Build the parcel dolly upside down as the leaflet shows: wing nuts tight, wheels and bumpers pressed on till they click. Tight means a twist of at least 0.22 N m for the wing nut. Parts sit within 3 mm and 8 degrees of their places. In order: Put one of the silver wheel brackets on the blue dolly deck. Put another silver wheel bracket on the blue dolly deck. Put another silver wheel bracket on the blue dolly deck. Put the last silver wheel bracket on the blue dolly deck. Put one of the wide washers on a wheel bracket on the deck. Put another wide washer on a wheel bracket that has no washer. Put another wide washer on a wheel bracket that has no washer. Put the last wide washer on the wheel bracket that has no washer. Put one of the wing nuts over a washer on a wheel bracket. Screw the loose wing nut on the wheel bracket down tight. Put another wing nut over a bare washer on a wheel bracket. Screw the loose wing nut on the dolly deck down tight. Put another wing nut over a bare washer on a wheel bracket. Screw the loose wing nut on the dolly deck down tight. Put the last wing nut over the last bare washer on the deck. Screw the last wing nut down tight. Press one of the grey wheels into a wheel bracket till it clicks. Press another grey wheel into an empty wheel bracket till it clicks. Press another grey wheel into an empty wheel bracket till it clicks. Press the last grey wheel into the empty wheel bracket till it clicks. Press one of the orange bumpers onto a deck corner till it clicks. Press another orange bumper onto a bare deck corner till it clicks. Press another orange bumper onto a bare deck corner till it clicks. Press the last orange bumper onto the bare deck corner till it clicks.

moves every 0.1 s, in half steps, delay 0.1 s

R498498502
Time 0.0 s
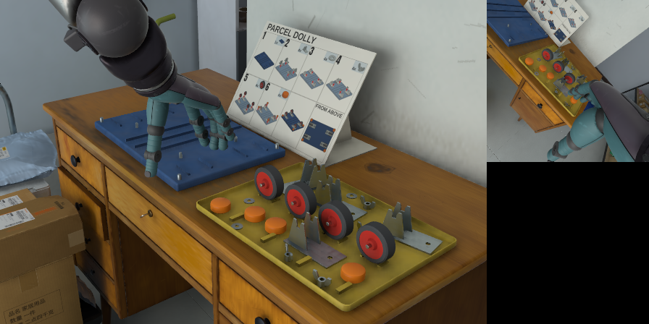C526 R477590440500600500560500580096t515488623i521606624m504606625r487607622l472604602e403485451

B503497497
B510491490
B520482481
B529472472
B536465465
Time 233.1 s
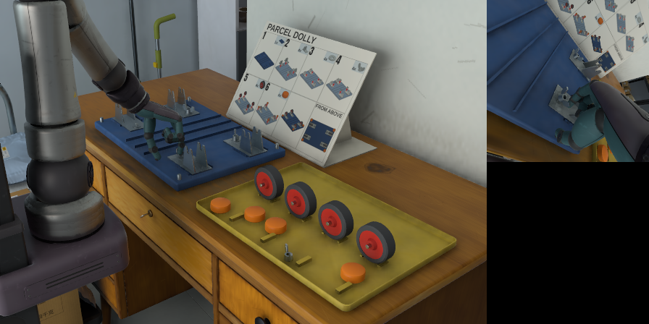C526 R454652574514597478585500553026t515519624i515578625m506544574r490540566l479539560e414540505

R486500543i501493499
R502500545
R519500541i502494500
R537500527500496500500i501499501
R545500512i501502501
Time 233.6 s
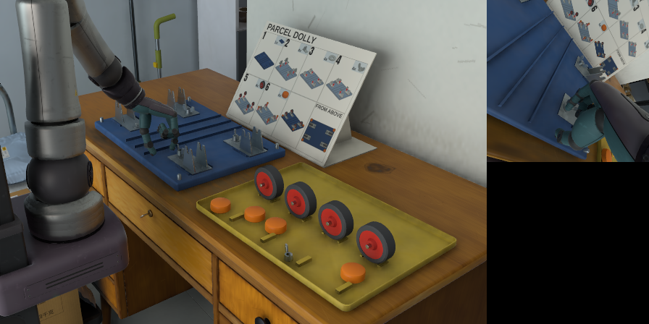C526 R451652581514597478585500553022t515519624i515569624m506543574r490540566l479539560e414541511

R547500492i500504501
R542500475i499506501
R529500462i499507501
R515500452i498508501
R495500451i498505500
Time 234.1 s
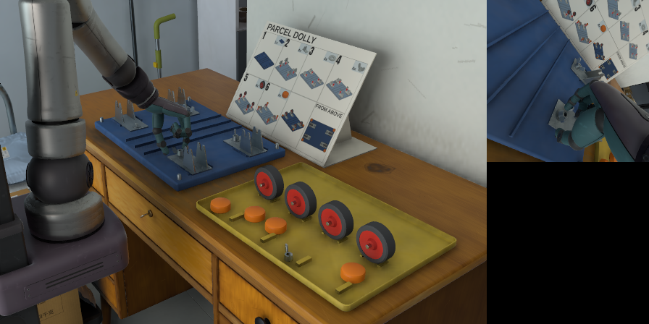C526 R459653581514597478584500555024t515520624i516572626m506544574r490540566l479539560e415541511

R480500457
R466500471i499499500
R457500486i499497500
R455500504i500495499
R461500521i501493499
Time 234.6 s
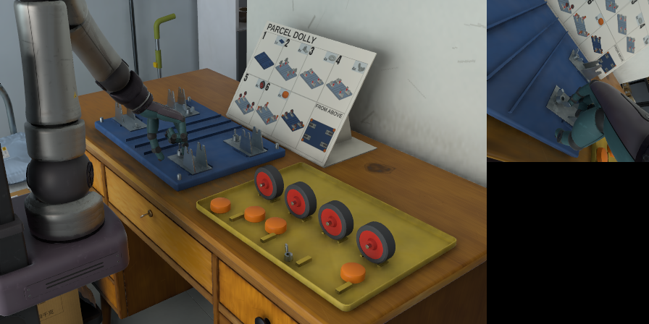C526 R455653574514597478584500555028t515519624i514580626m506544574r490540566l479539560e415540505

R473500535502498500500i501492499
R486500545i501492500
R504498547i502494500
R518500543i502495500
R537500527500498502500
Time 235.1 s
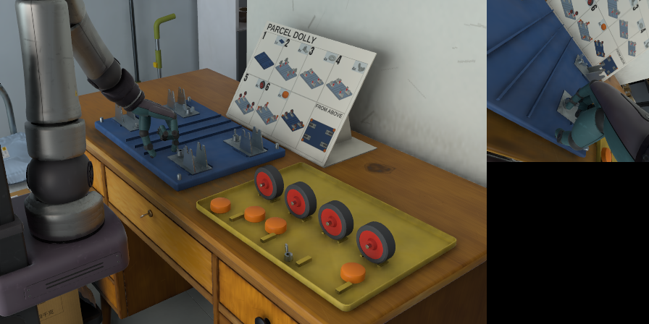C526 R451653579514597479584500555023t515519624i515571625m506543574r490540566l479539560e414541510

R545502510i500502500
R546500490i500504501
R540500473500498500500i500505501
R528498459i499506501
R515500452i498507501
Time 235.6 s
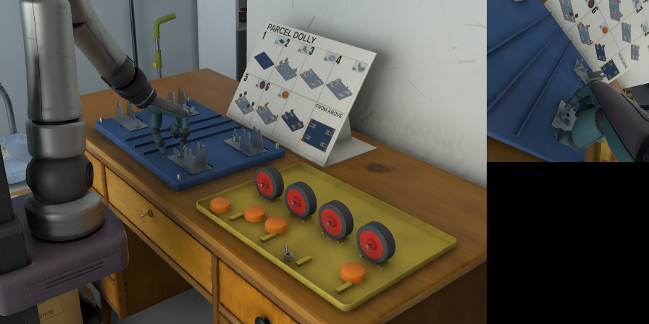C526 R458653582514597479583501556022t515520624i517569625m506544574r490540566l479539560e415541512

R494500453
R477500459
R463500473
R459498488i499497499
R466500495i499495499
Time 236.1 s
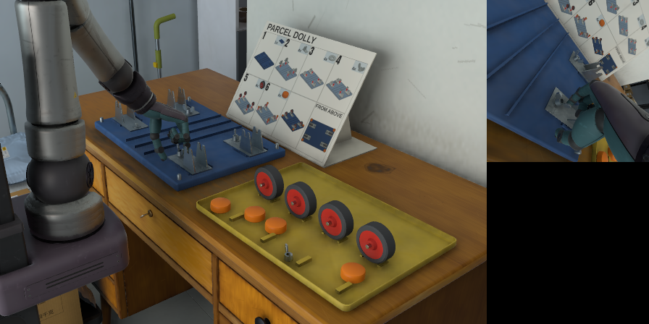C526 R457653574514597479583500556027t515520624i515579626m506544574r490540566l479539560e415540505

Ri500493499
Ri501493499
Ri501492499
hold
Ri502493500
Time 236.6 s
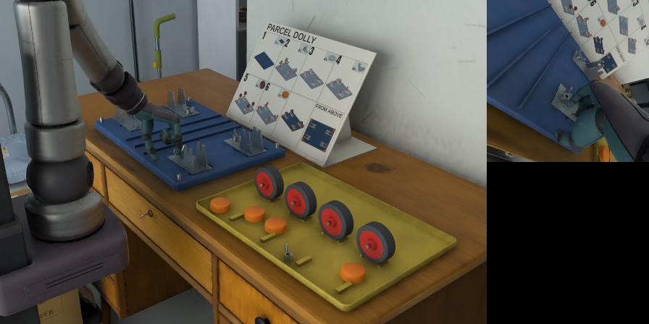C526 R453653574514597478583500556026t515519624i514577625m506544574r490540566l479539560e415540505

Ri502493500
hold
hold
hold
hold
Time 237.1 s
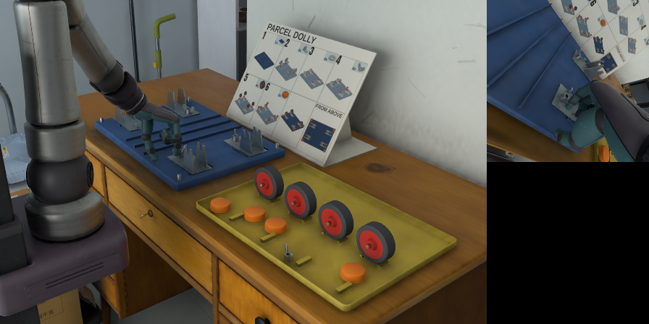C526 R453653574514597478583500556024t515519624i515573625m506543574r490540566l479539560e415540505

R489498509
R480498515502498500500i501497500
R478498529i501498500
R483498538
R496500542500498500500
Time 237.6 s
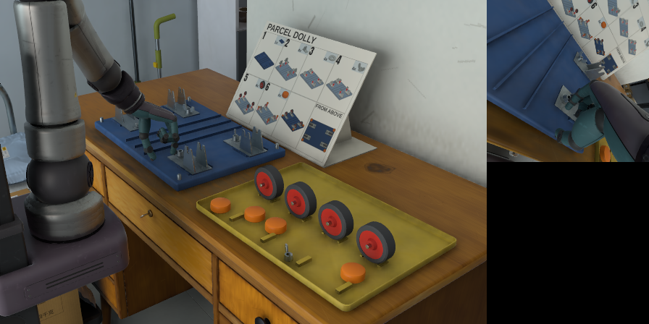C526 R451653576514597479583500556023t515519624i515571625m506543574r490540566l479539560e415540506

R510500542i500501501
R526500534i500503501
R539500521i500504501
R546500504i499505500
R546500490i499506500
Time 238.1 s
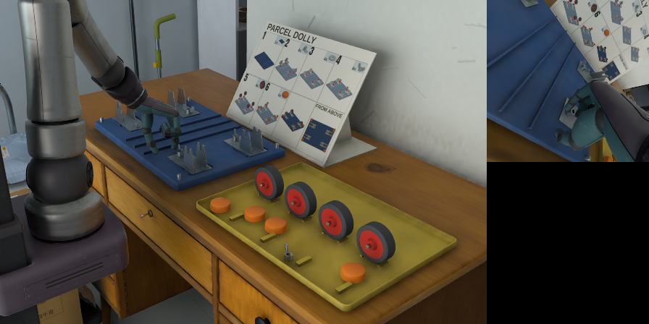C526 R453653583514597479582500557022t515520624i516570626m506544574r490540566l479539560e414541512

R538500475500498500500
R525498463i499506500
R510498455i498506500
R496498453
R479500459i498501500
